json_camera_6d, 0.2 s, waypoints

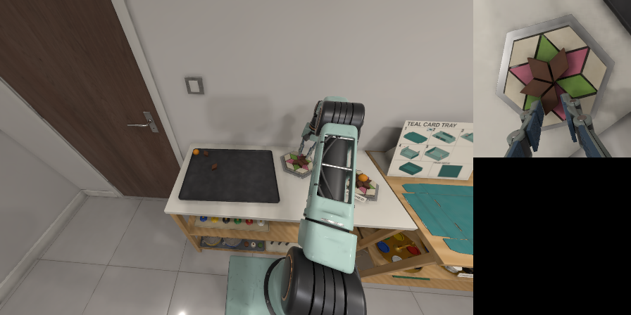R 388 -23 904, 1 68 73, -86 -36 35, 30. Base. Camera 715, 0 -68 -73
{"arm": {"position": [0.388, -0.023, 0.904], "rotation": [-0.504, 0.635, -0.585, -0.863, -0.364, 0.349], "gripper": 0.030}, "base": [0.000, 0.000, 0.000]}

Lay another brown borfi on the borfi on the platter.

{"arm": {"position": [0.358, -0.030, 0.897], "rotation": [-0.510, 0.630, -0.585, -0.860, -0.364, 0.358], "gripper": 0.038}, "base": [0.000, 0.000, 0.000]}
